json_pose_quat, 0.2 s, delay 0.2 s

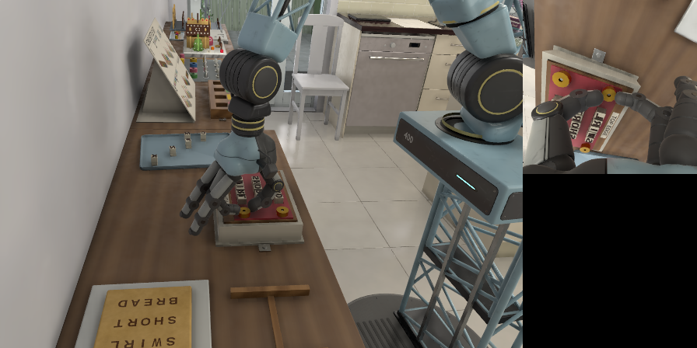R 571 23 65, 0 1 -100, 98 22 0, 17, tips 0 -23 158, 30 111 167, 0 18 161, -30 111 168. Base. Camera 728 715 545, -23 -84 -48, -97 23 7
{"arm": {"position": [0.571, 0.023, 0.065], "rotation": [0.002, -0.626, -0.779, -0.002], "gripper": 0.017, "thumb": [0.000, -0.023, 0.158], "index": [0.030, 0.111, 0.167], "middle": [0.000, 0.018, 0.161], "ring": [-0.030, 0.111, 0.168]}, "base": [0.000, 0.000, 0.000]}

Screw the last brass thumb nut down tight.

{"arm": {"position": [0.571, 0.024, 0.064], "rotation": [0.003, -0.695, -0.719, -0.002], "gripper": 0.003, "thumb": [0.000, -0.009, 0.151], "index": [0.030, 0.099, 0.175], "middle": [0.000, -0.006, 0.146], "ring": [-0.030, 0.100, 0.175]}}
